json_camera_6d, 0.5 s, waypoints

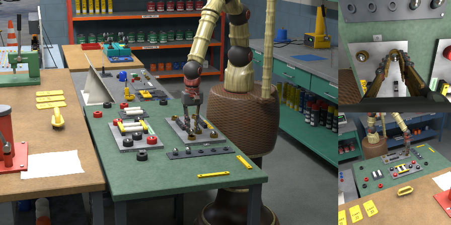R 105 74 2270, 1 95 31, -97 8 -24, 24. Base. Camera 832, 0 -95 -31
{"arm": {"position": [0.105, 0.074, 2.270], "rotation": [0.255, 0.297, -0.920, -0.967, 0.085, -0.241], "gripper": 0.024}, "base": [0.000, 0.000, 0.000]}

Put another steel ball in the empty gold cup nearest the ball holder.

{"arm": {"position": [0.105, 0.085, 2.276], "rotation": [0.262, 0.305, -0.916, -0.965, 0.088, -0.247], "gripper": 0.019}, "base": [0.000, 0.000, 0.001]}
